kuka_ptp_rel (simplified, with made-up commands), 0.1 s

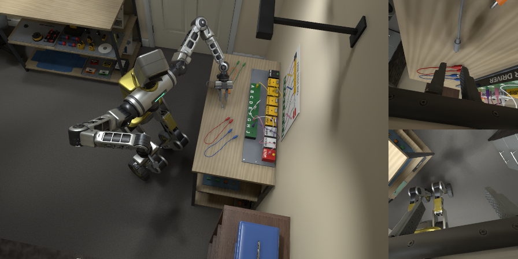R joints -7 126 31 108 -49 96 -148, 339 -318 335, 0 0 -100, 0 -100 0, 110. L joints 41 116 -77 124 -41 29 104, 296 376 70, 42 -46 -78, 74 68 0, 26. Torso joints 326. Base. Camera 836 -627 1634, -30 39 -87, 77 64 3

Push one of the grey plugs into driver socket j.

L: PTP_REL {A1 0.15, A2 -0.15, A3 -0.81, A4 0.13, A5 0.27, A6 -1.20, A7 -0.04}
